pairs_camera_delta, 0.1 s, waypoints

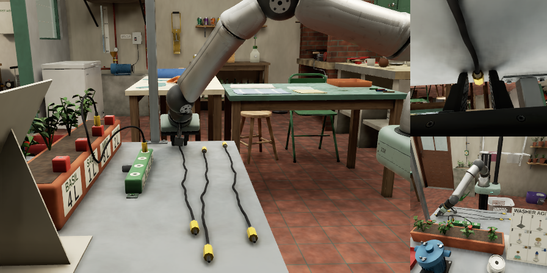R -81 15 1200, -7 52 85, -99 3 -11, 26. Base. Camera 316, -1 -97 -24

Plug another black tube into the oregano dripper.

position x=+0 y=+3 z=+1 rotation rx=+0.0 ry=-0.1 rz=+0.1 | base forward=+0 left=+1 turn_left=+0.0
